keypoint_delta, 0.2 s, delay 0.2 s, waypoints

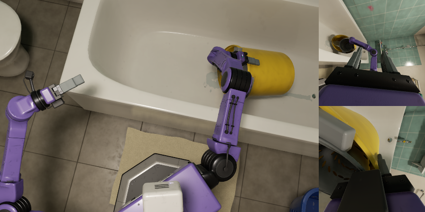R 470 1358 502, 91 41 -2, 40 -90 18, 34. L -251 956 297, 86 6 51, 22 -94 -27, 55. Camera 1715, 1 98 21, 100 -1 0

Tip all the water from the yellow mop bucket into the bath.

R498499499517464508489525496 L500500498500500500500500501
